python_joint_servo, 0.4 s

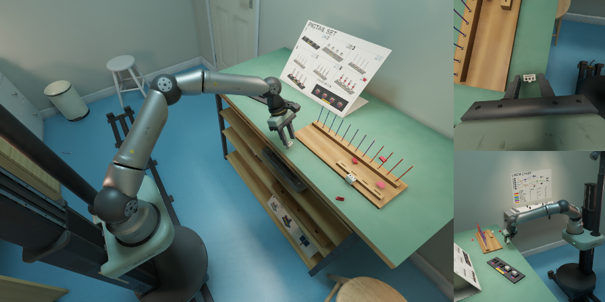R joints -40 60 -64 75 26 59 62, 687 -28 45, 13 -48 -87, -96 -26 0, 37. Torso joints 378. Base. Camera 224 -435 697, 26 58 -77, 87 -49 -8
arm.servo_j([-0.701, 1.047, -1.115, 1.314, 0.459, 1.034, 1.081])
arm.gripper.move(0.037)
torso.move(0.378)
base.move(0.000, 0.000, 0.000)

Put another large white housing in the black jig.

arm.servo_j([-0.691, 1.066, -1.099, 1.326, 0.468, 1.002, 1.082])
